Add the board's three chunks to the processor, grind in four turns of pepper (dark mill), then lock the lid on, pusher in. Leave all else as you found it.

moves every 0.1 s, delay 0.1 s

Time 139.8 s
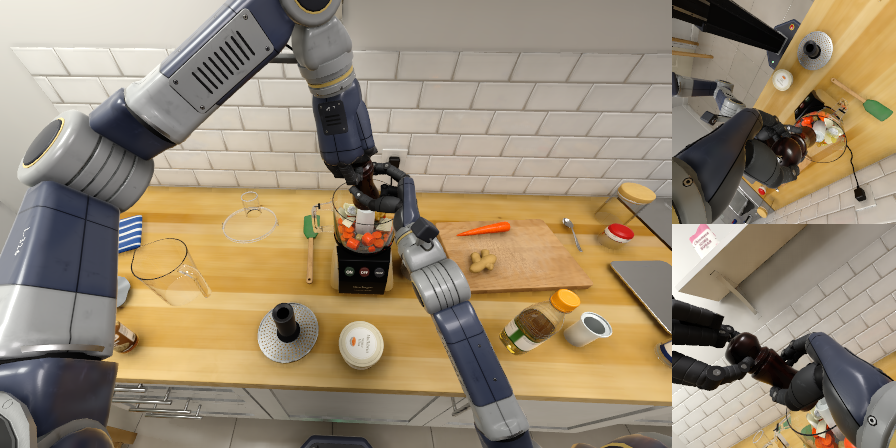C546 R509581354422507562556466575035t515521624i523571625m506571625r490543556l478542551e563634247 L503564349541568561508431572041t516483624i524428625m506426625r490457556l478458551e426545313 E502546

L498500500505517505500
hold
hold
hold
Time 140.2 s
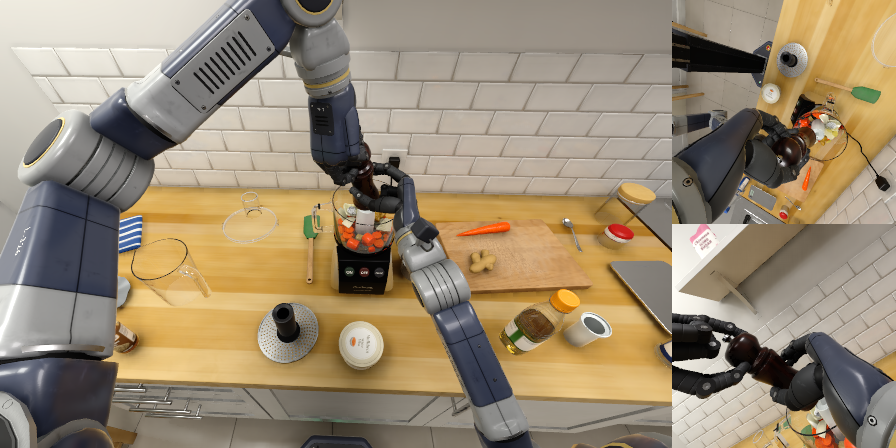C546 R518582356422507562556466575035t515521624i523571625m506571625r490543556l478542551e571635248 L511565351550567555526428564041t516483624i524428625m506426625r490457556l478458551e435546314 E502546

hold
hold
hold
hold
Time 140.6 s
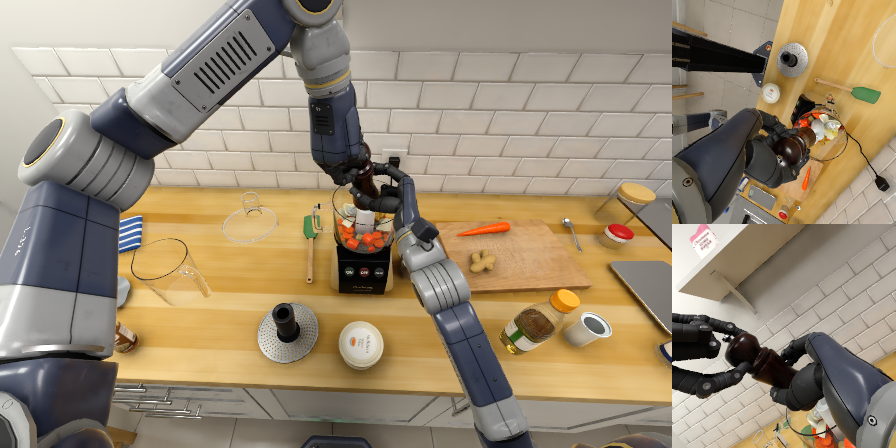C546 R509581354422507562556466575035t515521624i523571625m506571625r490543556l478542551e562634246 L503564349549567555526428564041t515483624i524428625m506426625r490457556l478458551e426545313 E502546

hold
Rt502522494m500491497
hold
hold
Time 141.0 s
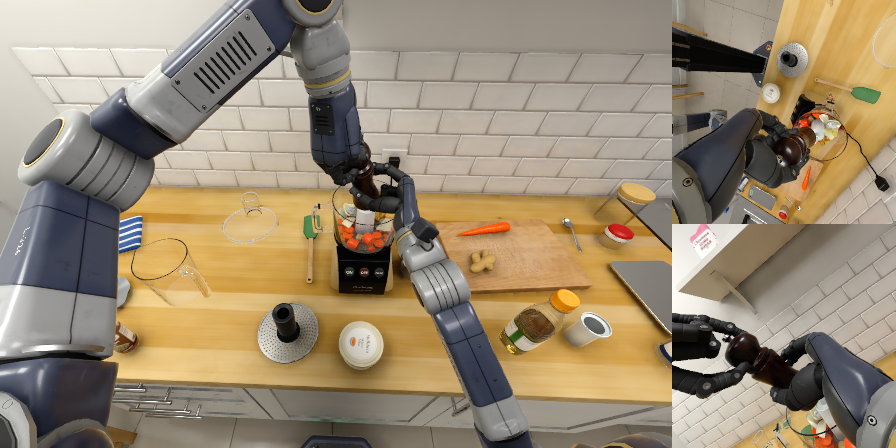C546 R509581354422507562556466575035t514521624i523571625m506571625r490543556l478542551e562634246 L503564349549567555526428564041t515483624i524428625m506426625r490457556l478458551e426545313 E502546

Lt498484498i499507499m501508498
Lt499495500i500502500m500502500
Lt500501500i500499500m500499500
Lt500502500i500498500m500498500
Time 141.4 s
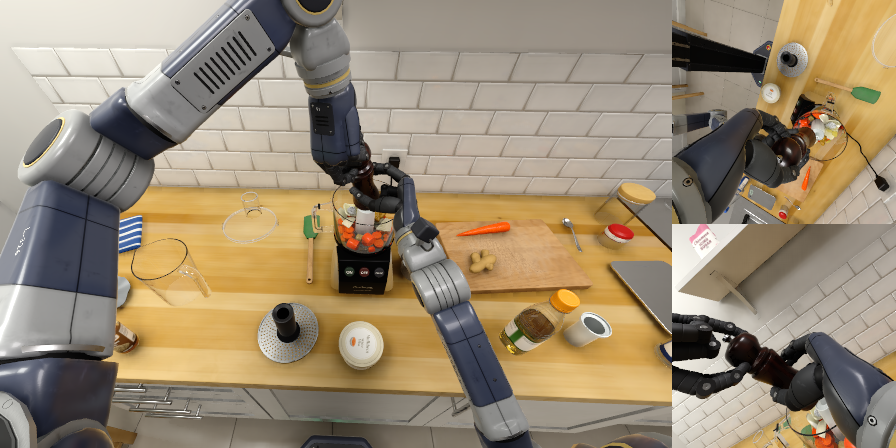C546 R509581354422507562556466575035t514521624i523571625m506571625r490543556l478542551e562634246 L503564349549567555526428564042t515484625i524428626m506425626r490457556l478458551e426545313 E502546

Lt500503500i500497500m500497500
Lt500504500i500495500m500496500r500500501
Lt500508500i500488500m500489500r500503503l500502504
Lt500506500i500490500m500491500r500502506l500501503
